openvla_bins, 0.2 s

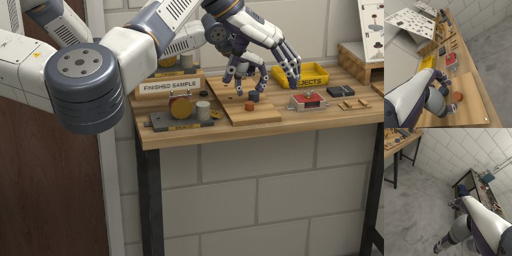R 123 -91 1075, 2 89 46, 100 3 -9, 96, tips 15 -12 123, 21 106 124, 4 106 125, -13 107 122, -28 104 102. L 165 -111 1682, 2 89 46, -89 23 -40, 47, tips 15 -15 124, 24 -77 125, 6 -78 125, -10 -40 66, -21 -39 59. Base. Camera 757, -2 -89 -46

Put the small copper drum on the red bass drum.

128 128 128 128 128 128 255 128 128 128 128 128 128 128 128 128 128 128 128 128 128 128 128 132 129 128 128 128 120 128 125 128 128 129 128 128 129 128 128 128 128 128 128 128 128 128 128
